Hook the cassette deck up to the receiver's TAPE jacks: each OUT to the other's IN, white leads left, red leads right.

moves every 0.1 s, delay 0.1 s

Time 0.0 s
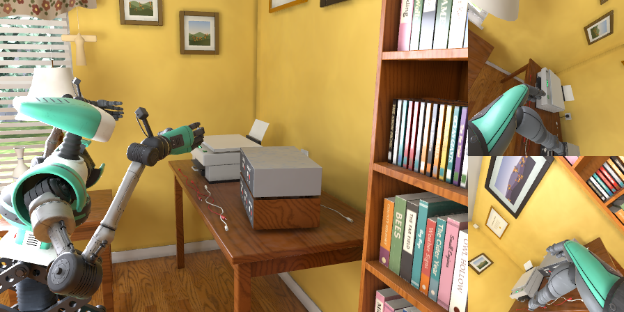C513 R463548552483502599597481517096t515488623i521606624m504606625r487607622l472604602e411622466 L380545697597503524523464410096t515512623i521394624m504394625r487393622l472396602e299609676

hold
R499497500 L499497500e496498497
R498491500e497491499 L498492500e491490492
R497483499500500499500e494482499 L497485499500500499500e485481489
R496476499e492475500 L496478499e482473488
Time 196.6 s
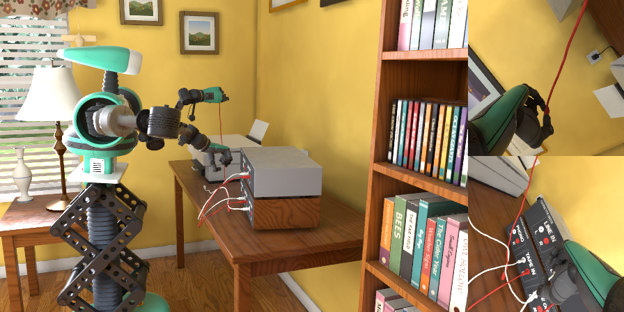C513 R492608656534594501574473562012t517528606i518566607m506544575r490540566l478539560e454547557 L491534749538497592408501538001t517466607i518443607m507455563r490457556l478458551e407589757

R482527524514513504500 L502473478508506497500
R482528524514513504500 L501477479506505497500
R482527525514513504500e506532526 L501480480505505497500
R482528524514513504500e504532526 L501481480505504497500
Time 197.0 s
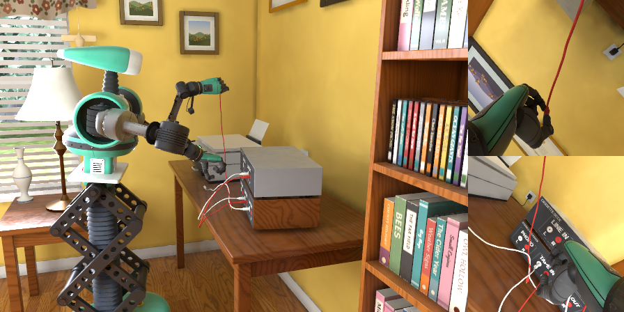C513 R485619666529595514585467541012t517528606i518566607m506544575r490540567l478539560e457561566 L492524740544487589411501545001t517466607i518443607m507455563r490457556l478458551e414585755

R483526522514514504500 L501482479505504498500
R485524519513514504500 L501483479505504498500
R487518517513514504500 L501484478505504498500
R489514514512514504500 L501485477505503498500
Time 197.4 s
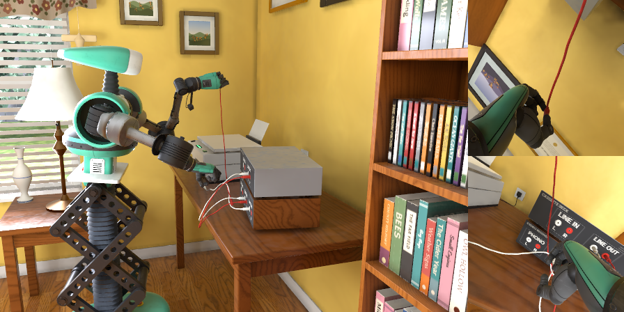C513 R480628674528593525592467520012t517528606i518566607m506544575r490540567l478539560e456574575 L493518732548481585413501549001t517466607i518443607m507455563r490457556l478458551e420582753

R492510510512515504500 L501485477504502498500
R494508507512515504500e494518513 L501486478503502498500
R495506506512515504500 L501489480502502498500
R496505506511515504500 L501491484
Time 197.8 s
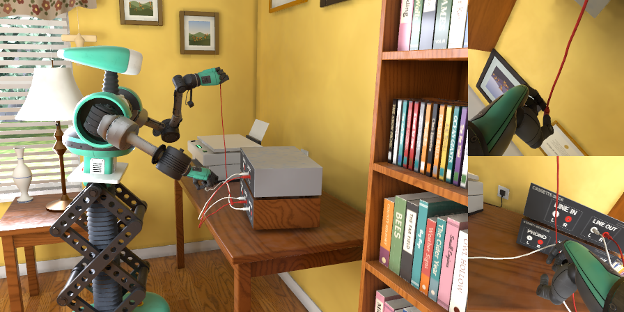C513 R477632679529589536596472491012t517528606i518566607m506544575r490540567l478539560e454583581 L493511722550475583415501552001t517466607i519443607m507455563r490457556l478458551e427579748

R495505506511515505500 L501493487
R495505506511515505500 L500494489
R495506506512515505500 L500495491
R495505506512515504500e491514512 L500495493
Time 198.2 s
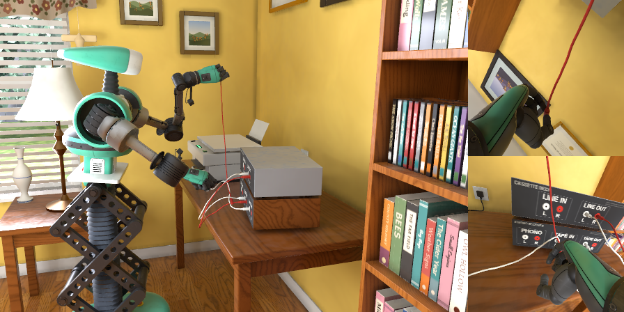C513 R475635682531584544593483467012t517528606i518566607m506544575r490540567l478539560e450590585 L494509717550474582415501552001t517466607i519443607m507455563r490457556l478458551e431577745

R495505505511515504500 L501496495
R495505506510514504500 L500497497
R496505505509513504500 L500498499
R496503505508510503500 L500497499
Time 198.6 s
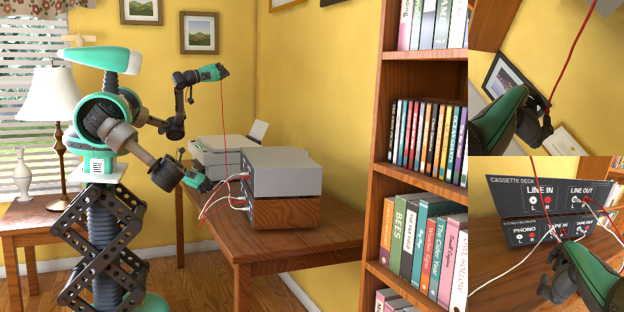C513 R474636684535580549586493449012t517528606i518566607m506544575r490540567l478539560e446596590 L494508716550474582415501552001t517466607i519443607m507455563r490457556l478458551e432576743

R497502503506507502500
R498502502504505501500 L499498499
R499501500502503501500 L499498500
hold
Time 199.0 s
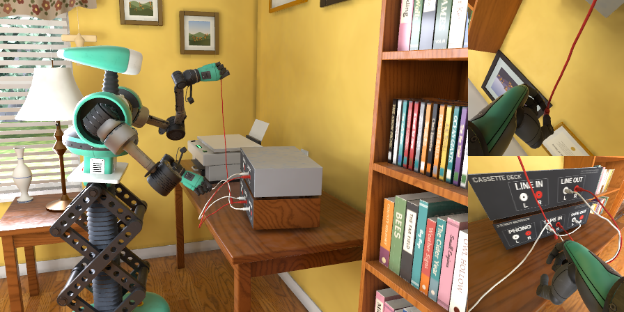C513 R473637685538577552581500441012t517528606i518566607m506544575r490540567l478539560e443598592 L494507716550474582415501552001t517466607i519443607m507455563r490457556l478458551e433575743

hold
R500500500
L499500503500499501500
L498502507499498501500
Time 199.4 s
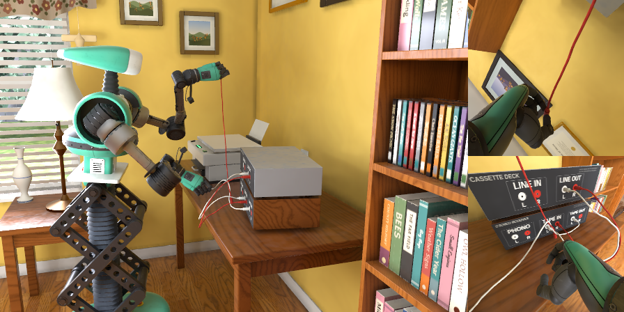C513 R473637685538577552580500441012t517528606i518566607m506544575r490540567l478539560e443598592 L494507716550474583415500552001t517466607i519443607m507455563r490457556l478458551e433575743

L496503513498497500500
L494505518498495500500
L492508525497493501500
L491509531496492501500
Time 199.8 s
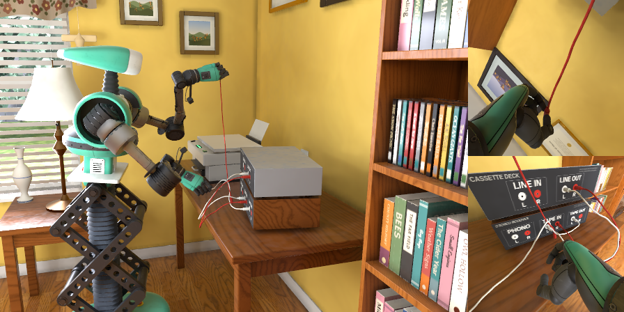C513 R473637685538577552580500441012t517528606i518566607m506544575r490540567l478539560e443598592 L492509722546476586412501548001t517466607i519443607m507455563r490457556l478458551e430577746

L490510536495491501500
L489511538495490501500
L488512539495489501500
L488512539495489501500
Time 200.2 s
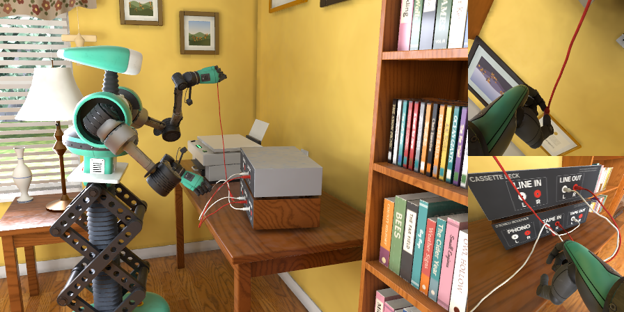C513 R473637685538577552580500441012t517528606i518566607m506544575r490540567l478539560e443598592 L487514739533484593406503534001t517466607i519443607m507455563r490457556l478458551e423580752

L488511539495490501500
L488512538495490501500
L487512538495490501500
L486513538496491501500
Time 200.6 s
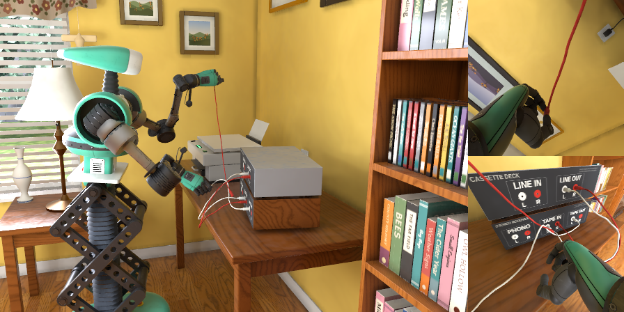C513 R473637685538577552581500441012t517528606i518566607m506544575r490540567l478539560e443598592 L481520755520491598402503520001t517466607i519443607m507455563r490457556l478458551e414582757

L485514537496491500500
L484515536496492500500
L482515535496492501500
L481515535497493501500t500490495i502509496
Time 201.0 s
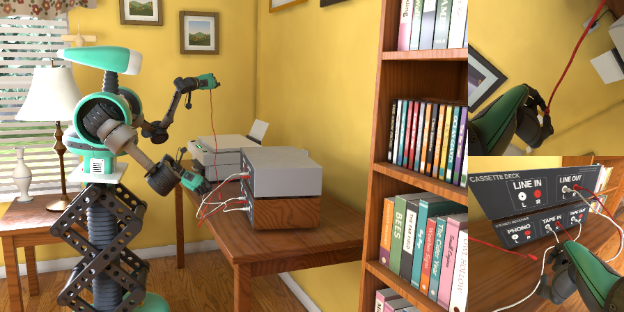C513 R473637685538577552581500441012t517528606i518566607m506544575r490540567l478539560e443598592 L475526770509496600400503509001t517466607i519443607m507455563r490457556l478458551e403585762

L480515534497493501500t500489494i502510495
L480516533497494500500i502510494
L479517532497494500500
L479517532497495500500
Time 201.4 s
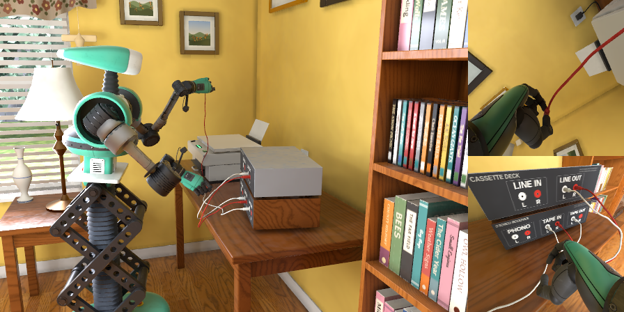C513 R473637685538577552581500441012t517528606i518566607m506544575r490540567l478539560e443598592 L467532783501499600400503501001t516465606i520443608m507455563r490457556l478458551e391590762

L479517532497495501500t501490495i500509494
L479516531498495501500t501492496i500508495
L481515528498495500500t502493496i501507495
L483513526498495500500t501495498i501505497
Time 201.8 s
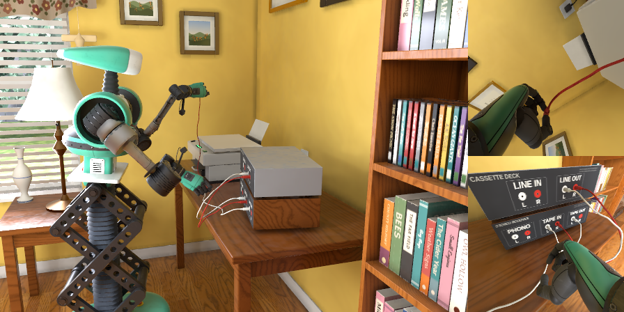C513 R473637685538577552581500441012t517528606i518566607m506544575r490540567l478539560e443598592 L458539796494503600400502494001t516465606i518443608m507455563r490457556l478458551e381596759

L484513524498495500500
L484512524498496501500
L484512523498496501500
L484512523499496500500
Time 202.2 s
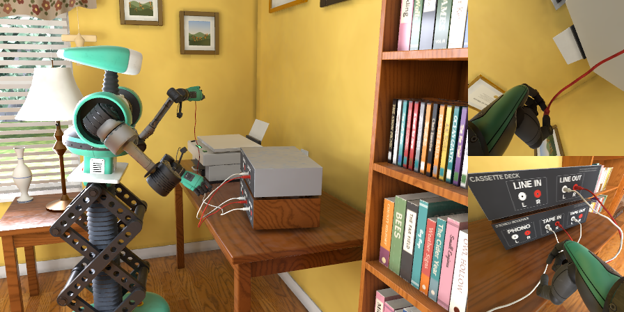C513 R473637685538577552580500441012t517528606i518566607m506544575r490540567l478539560e443598592 L451544806488506599401501488001t516466606i518443608m507455563r490457556l478458551e376599755

L484512523499496500500
L485512523498496500500
L486511521498497500500
L488510518499497500500
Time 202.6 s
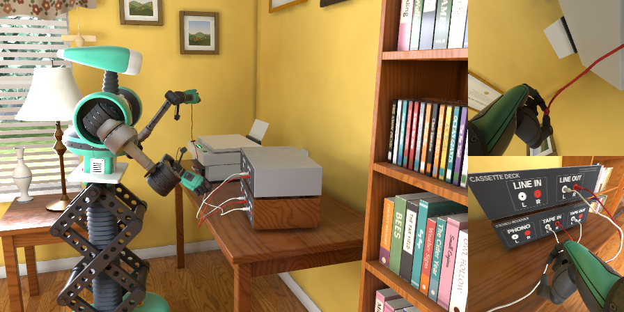C513 R473637685538577552580500441012t517528606i518566607m506544575r490540567l478539560e443598592 L444550816482509598402501482001t516466606i518443608m507455563r490457556l478458551e373602752

L491506513
L494503508
L498501503499499500500
L499501501
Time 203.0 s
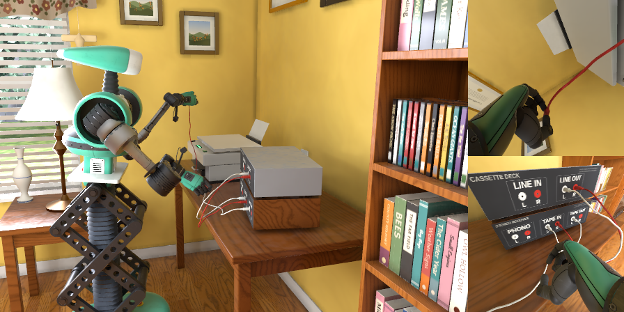C513 R473637685538577552580500441012t517528606i518566607m506544575r490540567l478539560e443598592 L442552820480509598402500480001t516466607i518443608m507455563r490457556l478458551e371603751

L500500500500500500500
hold
hold
hold
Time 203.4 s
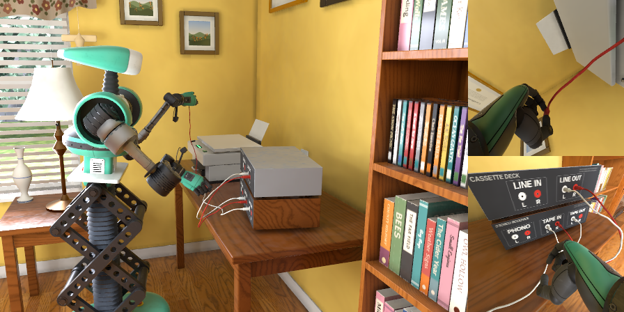C513 R473637685538577552580500441012t517528606i518566607m506544575r490540567l478539560e443598592 L442552820481509598402500480001t516466606i518443608m507455563r490457556l478458551e371603751

hold
L501497498500499500500
L502494495501497501500
L504489491502495501500
L506485487503494501500e510489513
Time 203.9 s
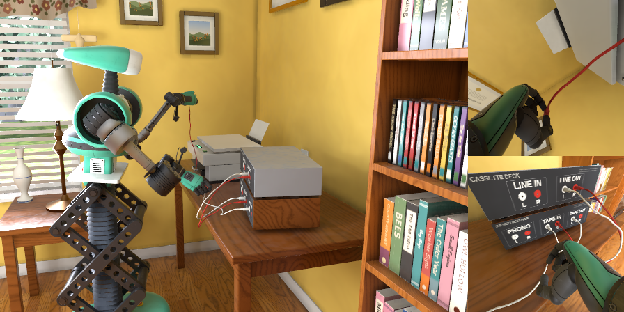C513 R473637685538577552580500441012t517528606i518566607m506544575r490540567l478539560e443598592 L442550819477507597403500477001t516466607i518443608m507455563r490457556l478458551e373602753

L508478483504492502500
L509474479505489503500
L511469475505488502500
L512467471506488502500
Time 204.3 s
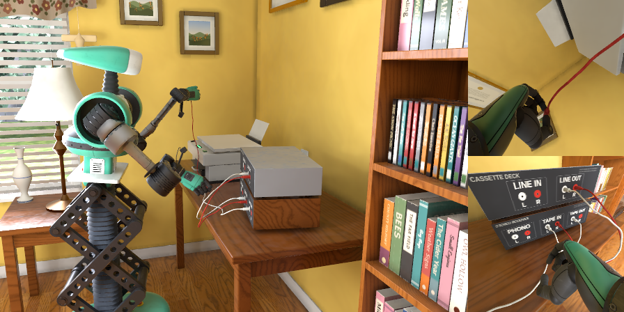C513 R473637685538577552580500441012t517528606i518566607m506544575r490540567l478539560e443598592 L445540810464500593407499464001t516466607i518443608m507455563r490457556l478458551e381593761

L514467469506490502500
L516469467505493502500e534470513
L518472466504498501500e535477505
L520475465503503501500t502495497e535484499
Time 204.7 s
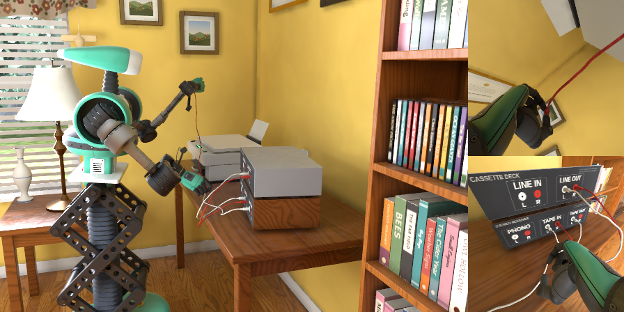C513 R473637685538577552580500441012t517528606i518566607m506544575r490540567l478539560e443598592 L451526797454492589411501454001t516466607i518443608m507455563r490457556l478458551e395581767

L522478464503507501500t502494497
L524479463502509500500i501506497
L524481462502511500500t501492496i501507496
L524483462502513500500t501491495i502508495
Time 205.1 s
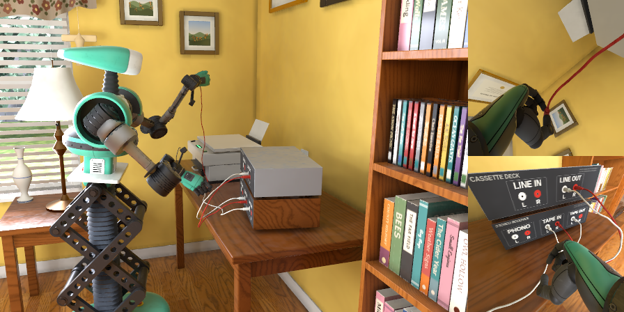C513 R473637685538577552580500441012t517528606i518566607m506544575r490540567l478539560e443598592 L461518782465489593407502465001t517466606i518443608m507455563r490457556l478458551e409577764

L523486461503514500500t501490495i502509495
L523488460503515500500t501489494i502510494
L523492459503517500500
L523494459504519500500t501490495i501509495
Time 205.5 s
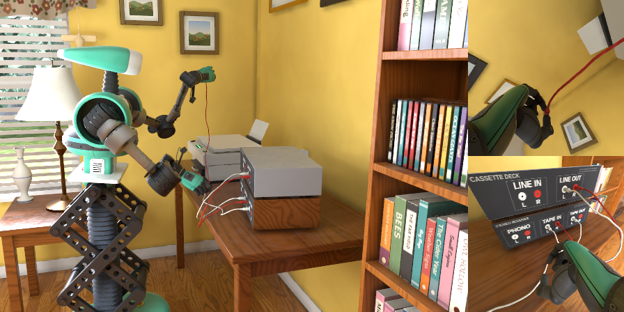C513 R473637685538577552580500441012t517528606i518566607m506544575r490540567l478539560e443598592 L473513763488485598401502489001t517466606i519443607m507455563r490457556l478458551e419576758

L522496459504520500500t501491496i502508496
L521497459504520500500t501490495i502509495
L520498458503520500500t501489494i502510494
L518498458503519500500
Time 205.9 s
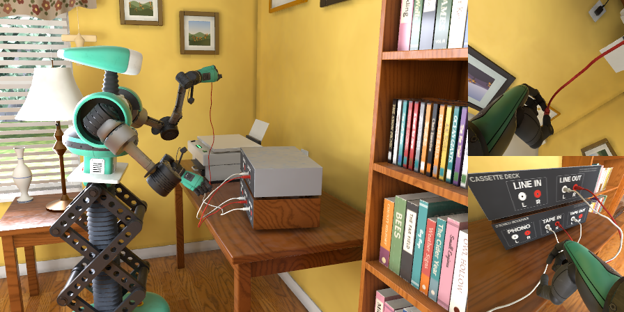C513 R473637685538577552580500441012t517528606i518566607m506544575r490540567l478539560e443598592 L482511746516481597401502517001t517466607i519443607m507455563r490457556l478458551e423578753

L515498461503517500500t502488494
L511498465503516500500t501488494
L508498470503513500500
L506498473502511499500t501489494i502510495
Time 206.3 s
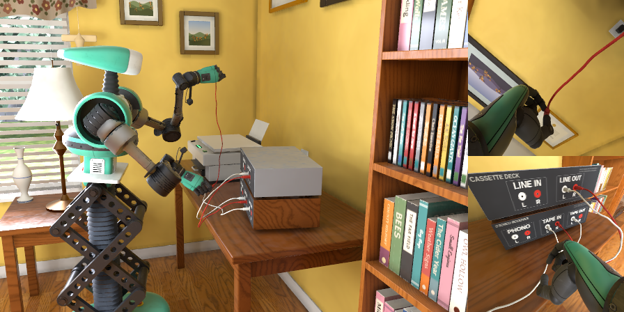C513 R473637685538577552580500441012t517528606i518566607m506544575r490540567l478539560e443598592 L487511733534477591406501535001t517466607i519443607m507455563r490457556l478458551e427579748

L506499475502511499500t500493496i501507497
L506499475502511500500t501494497i501505497
L505499476502510500500i501505497
L504498477502509500500t501494497
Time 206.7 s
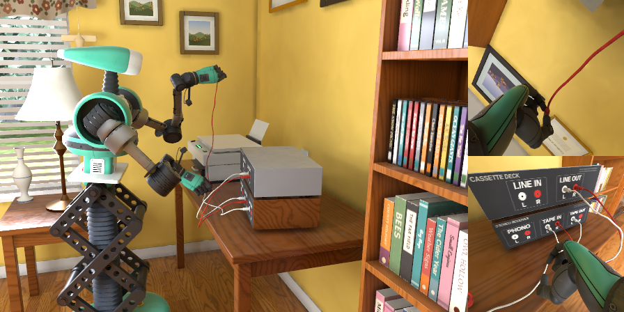C513 R473637685538577552580500441012t517528606i518566607m506544575r490540567l478539560e443598592 L490510723546475585412501548001t517466607i519443608m507455563r490457556l478458551e429580746

L504498479
L504496482500502500500
L503496485
L502495487
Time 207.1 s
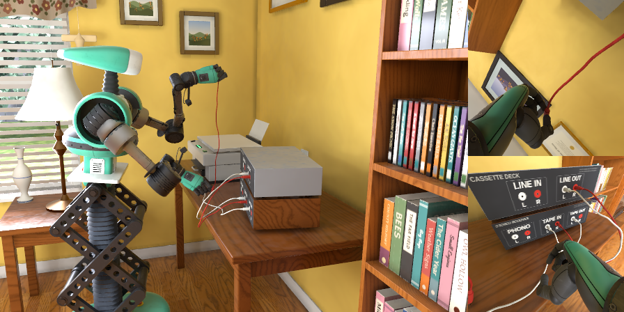C513 R473637685538577552580500441012t517528606i518566607m506544575r490540567l478539560e443598592 L492509715550474582415501552001t517466607i519443608m507455563r490457556l478458551e432579742

L502496490
L501495492
L501496494
L500496496
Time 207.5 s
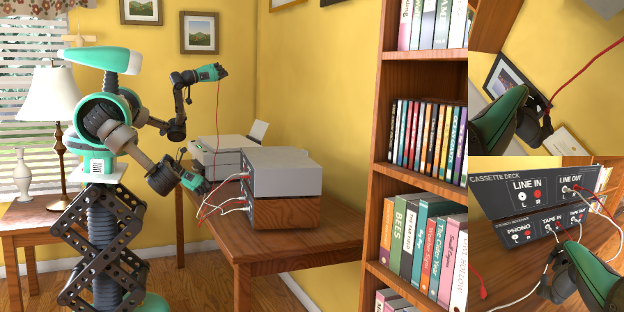C513 R473637685538577552580500441012t517528606i518566607m506544575r490540567l478539560e443598592 L492507711550474582415500552001t517466607i519443608m507455563r490457556l478458551e435577738

L500497498
L500498499
L500498499
hold
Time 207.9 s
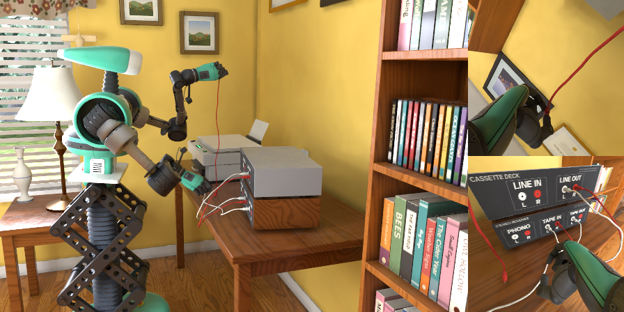C513 R473637685538577552580500441012t517528606i518566607m506544575r490540567l478539560e443598592 L492507710550474582415501552001t517466607i519443608m507455563r490457556l478458551e436576738

L500498500
hold
hold
hold
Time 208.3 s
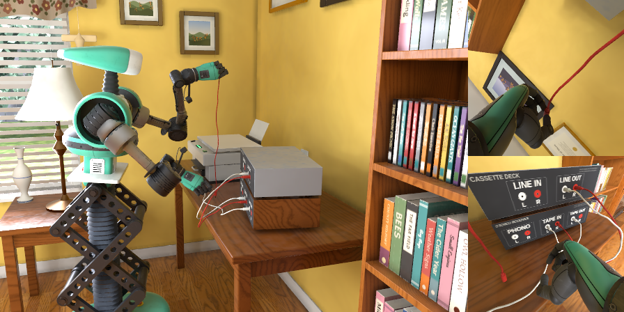C513 R473637685538577552580500441012t517528606i518566607m506544575r490540567l478539560e443598592 L493506711550474582415501552001t517466607i519443608m507455563r490457556l478458551e436576738

hold
hold
hold
hold
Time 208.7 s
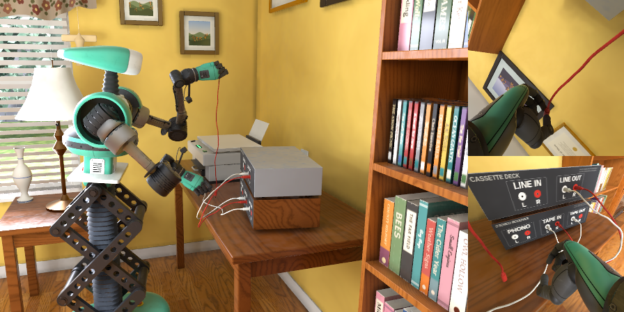C513 R473637685538577552580500441012t517528606i518566607m506544575r490540567l478539560e443598592 L493506711550474582415501552001t517466607i519443608m507455563r490457556l478458551e436576738

R501501503501500500500
R502503506
R503506511503500501500
R505508515504500501500e499500511
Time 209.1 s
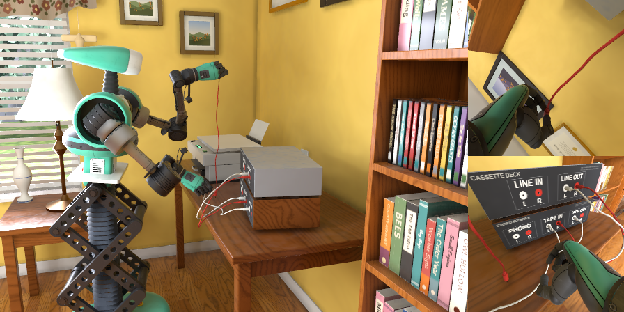C513 R474639688537576554580503441012t517528606i518566607m506544575r490540567l478539560e443599593 L493506710550474582415501552001t517466607i519443608m507455563r490457556l478458551e436576738

R507512521506500501500e498501515
R509514525507500501500e497502518
R509516527507500502500e491507519
R510514527507500502500e486511519
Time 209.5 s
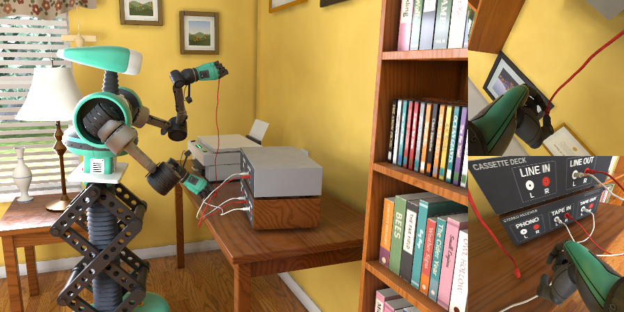C513 R478645699536571560580509441012t517528606i518566607m506544575r490540567l478539560e441600600 L493506711550474582415500552001t517466607i519443608m507455563r490457556l478458551e436576738

R508513523506500502500e486510517
R506511518505500501500e491505514
R504506513504500501500e496501510
R502504508
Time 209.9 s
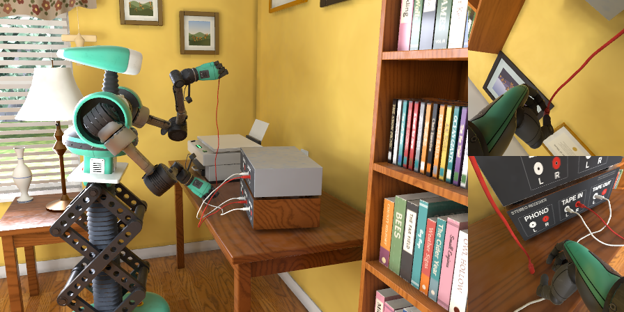C513 R480648706535568564580514441012t517528606i518566607m506544575r490540567l478539560e437602606 L492506711550474582415501552001t517466607i519443608m507455563r490457556l478458551e436576738

R501502504
hold
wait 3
R501500501
R502500503
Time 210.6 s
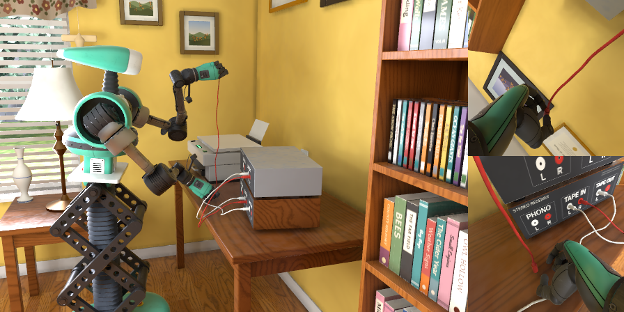C513 R480649707535568565580515442012t517528606i518566607m506544575r490540567l478539560e437602607 L493506711550474582415501552001t517466607i519443608m507455563r490457556l478458551e436576738

R504500507
R506500509
R507499510
R507500509
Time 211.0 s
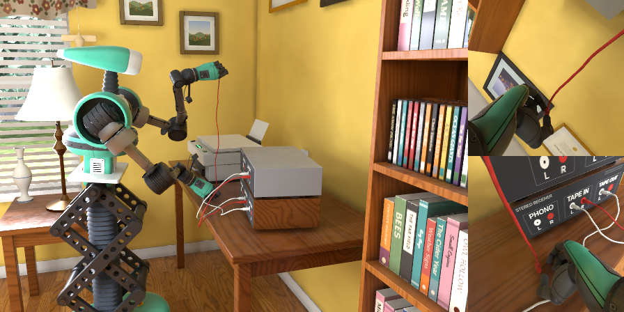C513 R483649710535568565580515442012t517528606i518566607m506544575r490540567l478539560e437602611 L493506711550474582415501552001t517466607i519443608m507455563r490457556l478458551e436576738

R505500507
R504500504
R502499502
hold
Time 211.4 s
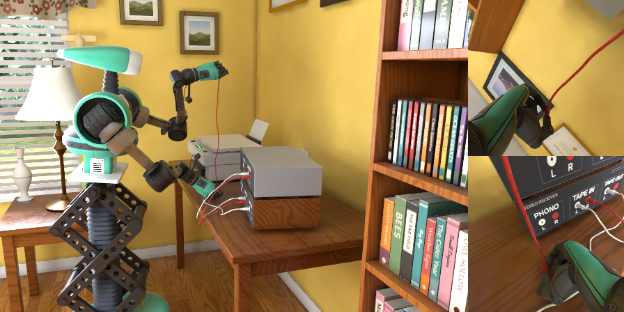C513 R484649712535568565580515442012t517528606i518566607m506544575r490540567l478539560e437601613 L493506711550474582415501552001t517466607i519443608m507455563r490457556l478458551e436576738

R500499500
hold
Lt499494497
hold
hold
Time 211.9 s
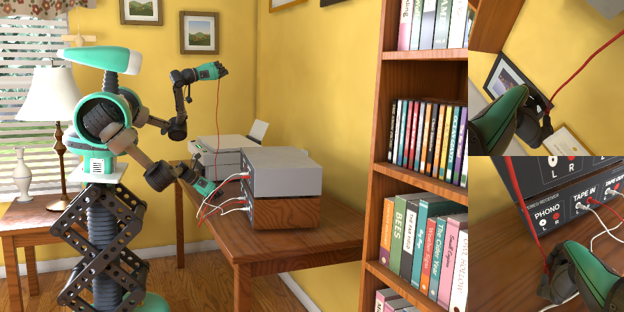C513 R484649712535568565580515442012t517528606i518566607m506544575r490540567l478539560e437601613 L493506711550474582415501552001t516466606i518443608m507455563r490457556l478458551e436576738

hold
R500500500t501501500i500499500
Rt500505500i500495500
hold
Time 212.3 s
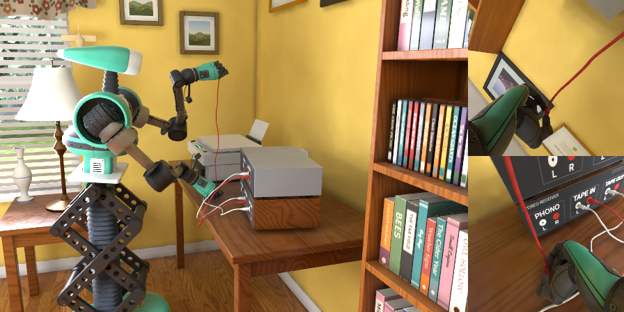C513 R484649712535568565580515442008t517530606i518563608m506544575r490540567l478539560e437601613 L493506711550474582415501552001t516465606i518443608m507455563r490457556l478458551e436576738

R500500500500500501500t500504500i500495500
Ri500495500
Ri500495500
Rt500502500i500495500
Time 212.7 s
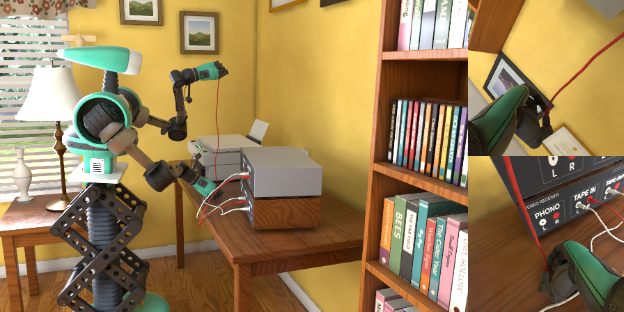C513 R484649712534568565580516442003t517533606i518558608m506544575r490540567l478539560e437601613 L493506711550474582415501552001t516465606i518443608m507455563r490457556l478458551e436576738

Ri500499500
Rt500502499i500498498m500500499r500500499l500500499
Rt501505497i501495496m500500497r500500497l500500497
Rt501507496i502492495l501500497
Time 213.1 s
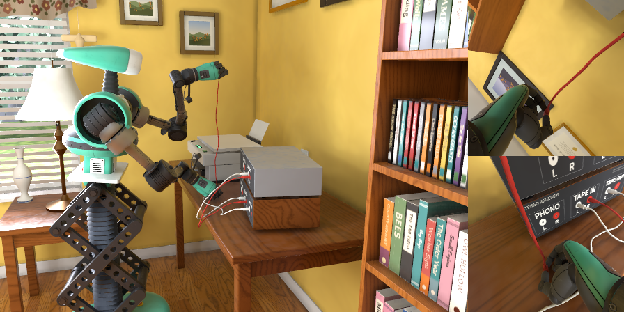C513 R484649712534568565580516442002t518534606i519557607m507544573r490540565l478540558e437601613 L493506711550474582415501552001t516465606i518443608m507455563r490457556l478458551e436576738

Rm500500497r500500497
R500499500t501508496i502491496m500500497r500500497l501501498
Ri501491496m500500497r500500497l501500498
Rm500500497r500500497l500500498 Lt501495498
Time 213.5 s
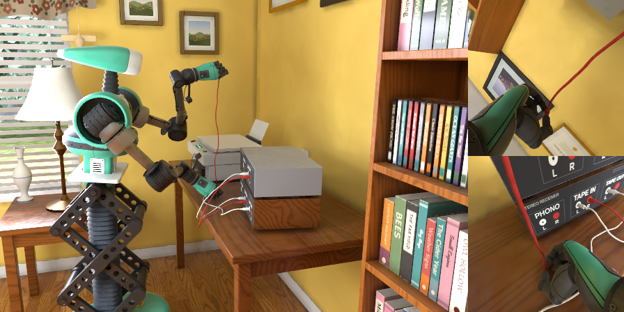C513 R484649712534568565580516442001t518534606i519557608m507544569r490540561l479540555e437601613 L493506711550474582415501552001t516465606i518443608m507455563r490457556l478458551e436576738

R500496500m500500497r500500497l500500498
R500493500
R500487498500500499500m500500497r500501497l500501498 Lr500500501
R501483496499499498500e508495493 Ll500500501
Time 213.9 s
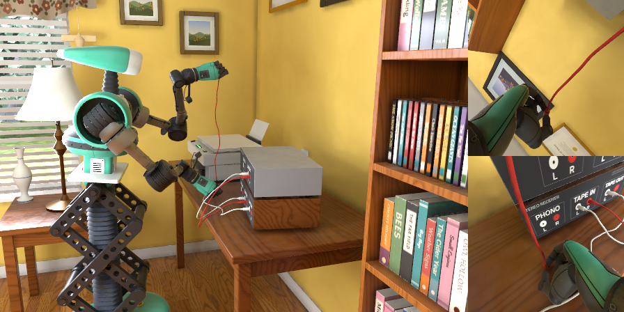C513 R484647712534568565580515442001t518534606i518557608m507544566r490540558l479540553e437601613 L493506711550474582415501552001t516466606i518443608m507455563r490457556l478458551e436576738

R504480491497496497500m500500497l500501498 Li501505498m500500501
R507480487495494495500
R509480481493492493500m500501498r499501499 Lt501496498l501500500
R510480478492490492500
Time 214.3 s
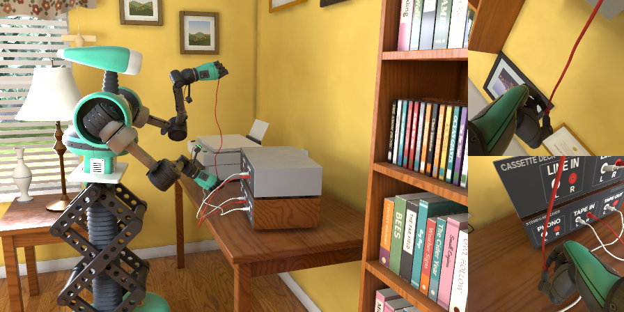C513 R487637706534570562586504449002t518534606i518557608m507545563r490541557l478541552e442598606 L493506711550474582415501552001t516466607i519443608m507455564r490457557l478458552e436576738

R511478476492489492500e517487469
R511477475492489491500r500502499e517484468
R509478474491489490500e515483468
R508478475491489489500e512483469
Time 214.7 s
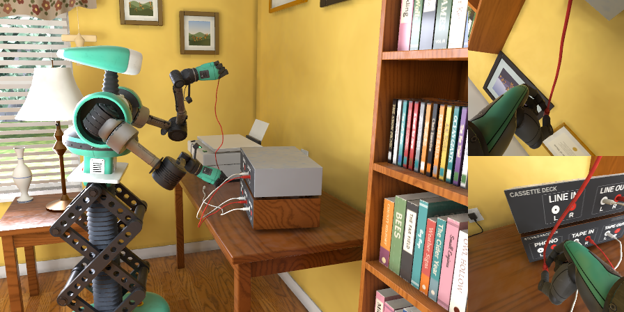C513 R491629695534573559592487463002t518534606i518557608m507545562r490543556l478541551e449592593 L493506711550474582415501552001t517466607i519443608m507455564r490457557l478458551e436576738

R506477475492490489500e510483469
R505477475492490489500e508482469
R504477475492490488500e506482469
R503477476492490488500e504481469
